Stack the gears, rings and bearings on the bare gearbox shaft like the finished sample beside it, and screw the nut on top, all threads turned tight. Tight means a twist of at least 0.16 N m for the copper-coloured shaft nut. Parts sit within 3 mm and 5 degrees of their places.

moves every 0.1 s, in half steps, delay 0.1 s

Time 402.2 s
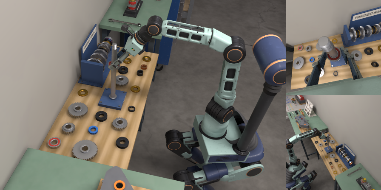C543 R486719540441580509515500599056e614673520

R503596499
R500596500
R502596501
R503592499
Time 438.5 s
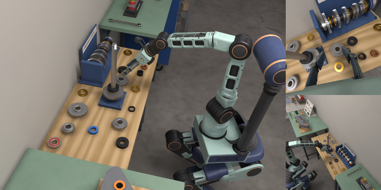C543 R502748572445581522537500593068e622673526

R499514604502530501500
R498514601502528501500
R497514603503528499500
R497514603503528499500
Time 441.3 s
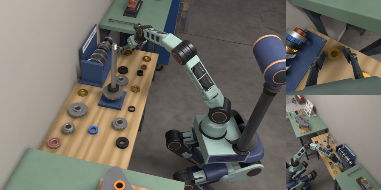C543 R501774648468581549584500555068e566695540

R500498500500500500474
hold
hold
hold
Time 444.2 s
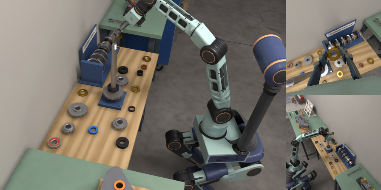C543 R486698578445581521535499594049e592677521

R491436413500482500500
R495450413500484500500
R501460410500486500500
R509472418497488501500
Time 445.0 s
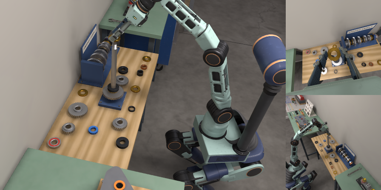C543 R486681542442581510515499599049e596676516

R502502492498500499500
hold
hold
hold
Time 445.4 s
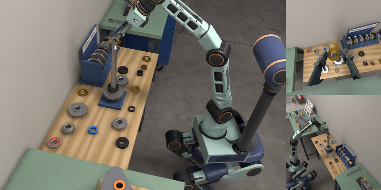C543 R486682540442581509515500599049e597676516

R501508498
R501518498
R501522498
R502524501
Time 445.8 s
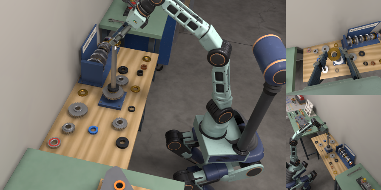C543 R486684540442581509515500599049e598676516

R501524498
R500522500
R500522500
R500524500
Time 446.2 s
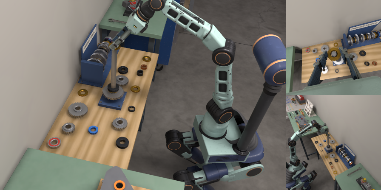C543 R486689540442581509515500599049e603674516

R500530500
R500538500
R500550500
R500560500
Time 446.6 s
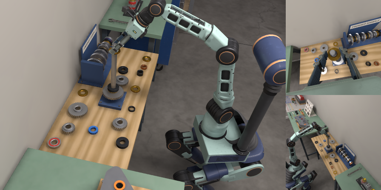C543 R486696540442581509515500599050e607674517

R500572500
R503582499
R501588498
R502588501
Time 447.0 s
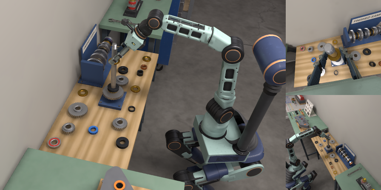C543 R486712540442581509515500599049e612673520

R502590501
R502586501
R502580501
R500572500
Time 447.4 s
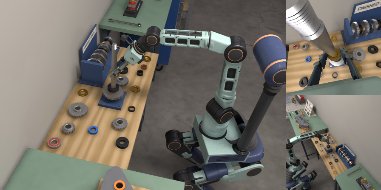C543 R486731540442581509515500599049e614673521

R501562498
R501548498
R502534501
R502524501
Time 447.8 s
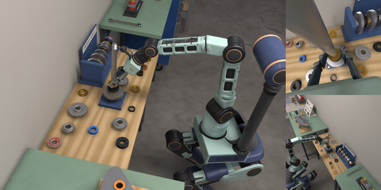C543 R486745540442581509515500599049e613673520

R502512501
hold
R500504500
hold
R500506500501500498516
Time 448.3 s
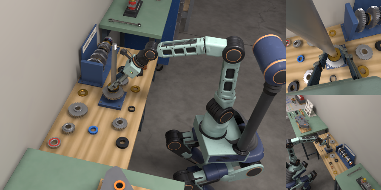C543 R486748540441580509515500599049e612673520

hold
hold
R500500500500500500500
R500498500
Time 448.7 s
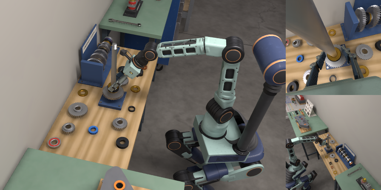C543 R486749540442581509515500599066e612673519

hold
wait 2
R503494499500500500540
R512482497500500500540
R523468489499500502540e537498524
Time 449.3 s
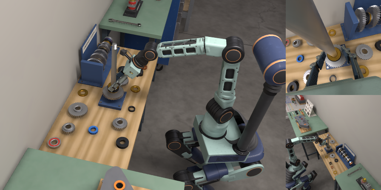C543 R486749540442581509515500599069e612673520

R533464474499500502534e547500536
R537470451e548500539
R533486432e534502525
R520508412
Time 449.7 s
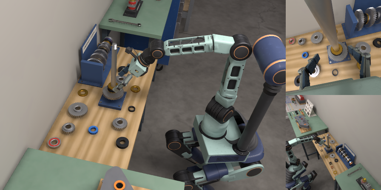C543 R493741534441580509515500599113e622673526

R502524403501498498500
R476534415501496498500
R443538435500494500500
R415532459500492500500
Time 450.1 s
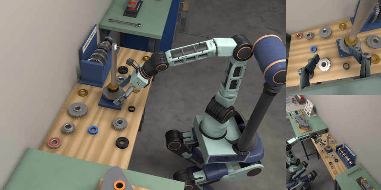C543 R493746515441580509514500599113e620673523

R401524484498490499500
R394518503497492501500
R393516515499492502500
R396518519501492503500
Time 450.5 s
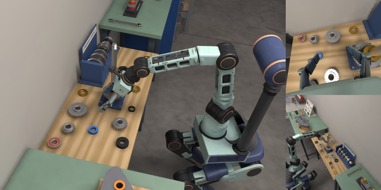C543 R473752509442581505508500600113e600676509

R399520520499492502500
R410524517499494502500
R426528515501496503500
R448528511500496504500
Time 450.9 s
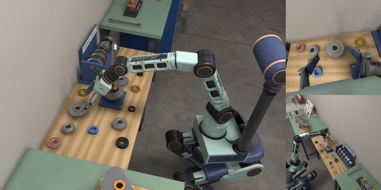C543 R452757513442582502503500600113e579684505

R469526509
R484520506499500502500
R495510502
hold
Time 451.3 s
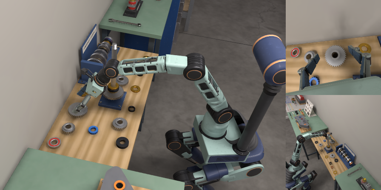C543 R444763514441581501502500600113e572689506

hold
hold
R500518500
R500536500
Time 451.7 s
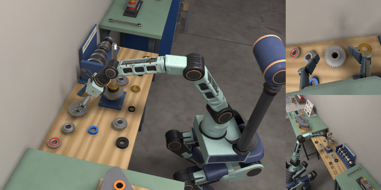C543 R444763514441581501502500600113e572689506

R497542501
R499536502
R500528500
R500518500
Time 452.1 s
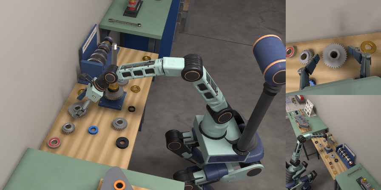C543 R444772515441581501502501600113e570690505

hold
hold
R501500498
R500500500500500500474
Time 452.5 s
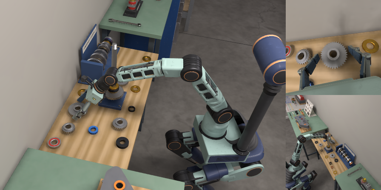C543 R444774515441581501502501600113e569691505

R500500500
hold
hold
hold
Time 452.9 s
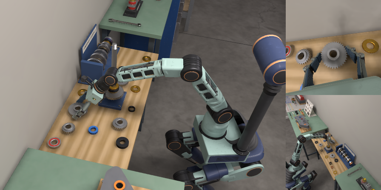C543 R444774515441581501502501600093e569691505

hold
R500492500
R500480500
R504460500
R509440500
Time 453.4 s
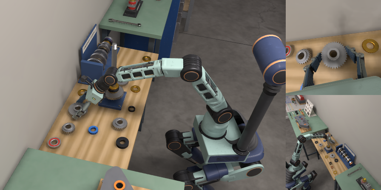C543 R444773514442581501502500600093e569691505

R513426500
R519408498499502502500
R527400495500504500500
R531394495502504501500
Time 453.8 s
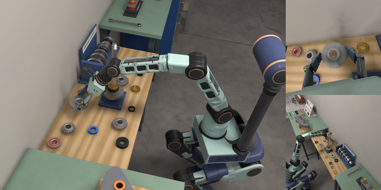C543 R447758514441581501503501600093e575687506

R533396496
R535396497499504502500
R536398495
R538398494500504500500e530486497
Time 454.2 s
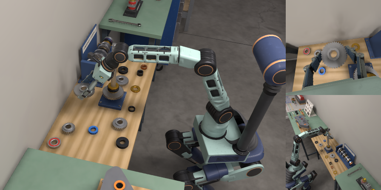C543 R454736513441581503506500600093e584682506

R539398497500506500500
R538398494
R540398499499504502500
R541400502499504502500
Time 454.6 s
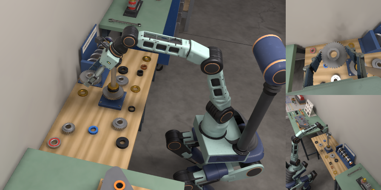C543 R463714512442581505509500600093e589679507

R543398507502504501500
R543402516502504501500
R544408528500504500500
R547416545500504500500
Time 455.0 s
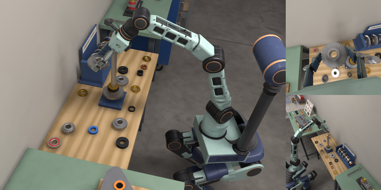C543 R472693514442581507512500599093e591679508

R543438563
R535466579499502502500
R529486583
R524496569500502500500
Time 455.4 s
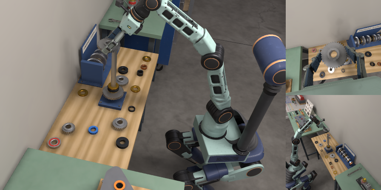C543 R482680530442581508514501599093e593677515

R518504551
R512508535502502501500
R508508520
hold
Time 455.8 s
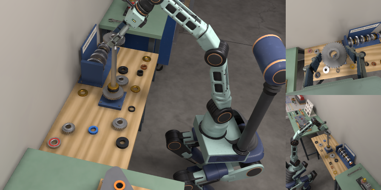C543 R485682539442581509515500599093e596676517

hold
hold
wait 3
R503494499
hold
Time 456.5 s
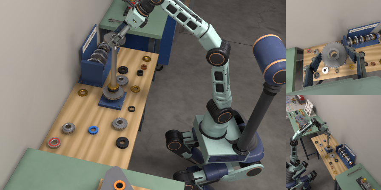C543 R485682540442581509515500599093e597676517

hold
hold
R502506501
R503516499
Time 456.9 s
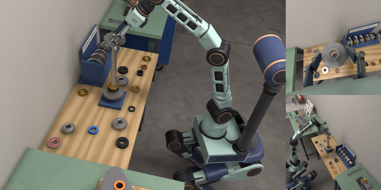C543 R485682540441581509515500599093e597676517

R503520499
R503518499
R503520499
R504520500
